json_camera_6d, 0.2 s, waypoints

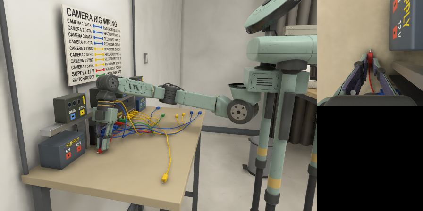R -222 156 881, -8 100 -4, -96 -6 26, 13. Base. Camera 381, 0 -97 -23
{"arm": {"position": [-0.222, 0.156, 0.881], "rotation": [-0.253, -0.058, -0.966, -0.965, -0.064, 0.256], "gripper": 0.013}, "base": [0.000, 0.000, 0.000]}

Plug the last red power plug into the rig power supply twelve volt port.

{"arm": {"position": [-0.222, 0.153, 0.877], "rotation": [-0.257, -0.058, -0.965, -0.963, -0.065, 0.260], "gripper": 0.000}, "base": [0.000, 0.000, 0.000]}
